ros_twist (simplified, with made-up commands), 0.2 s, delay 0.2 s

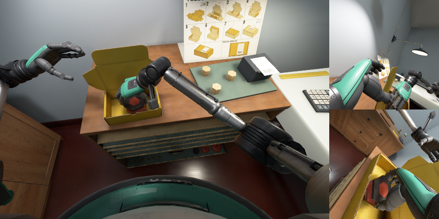R 435 123 884, 20 1 -98, -4 100 0, 77, tips 15 4 125, 21 96 126, 4 96 125, -13 90 121, -27 93 108. L 471 300 1046, -19 -95 -25, -83 29 -48, 79, tips 15 0 124, 21 -94 126, 4 -94 125, -13 -95 122, -27 -92 108. Base. Head 0 54. Camera 96 1 1359, 53 0 -84, 0 -100 0

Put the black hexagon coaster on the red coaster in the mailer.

right_twist: {linear: {x: 0.001, y: -0.002, z: -0.043}, angular: {x: 0.00, y: 0.00, z: 0.00}}
right_gripper: {position: 0.062}
right_thumb: {thumb_x: 0.000, thumb_y: 0.000, thumb_z: 0.000}
right_index: {index_x: 0.000, index_y: 0.000, index_z: 0.000}
right_middle: {middle_x: 0.000, middle_y: 0.000, middle_z: 0.000}
right_ring: {ring_x: 0.000, ring_y: 0.000, ring_z: 0.000}
right_little: {little_x: 0.000, little_y: 0.000, little_z: 0.000}
left_twist: {linear: {x: 0.000, y: 0.000, z: 0.000}, angular: {x: 0.00, y: 0.00, z: 0.00}}
left_gripper: {position: 0.080}
left_thumb: {thumb_x: 0.000, thumb_y: 0.000, thumb_z: 0.000}
left_index: {index_x: 0.000, index_y: 0.000, index_z: 0.000}
left_middle: {middle_x: 0.000, middle_y: 0.000, middle_z: 0.000}
left_ring: {ring_x: 0.000, ring_y: 0.000, ring_z: 0.000}
left_little: {little_x: 0.000, little_y: 0.000, little_z: 0.000}
cmd_vel: {linear: {x: 0.000, y: 0.000}, angular: {z: 0.00}}
head: {pan: 0.00, tilt: 0.00}
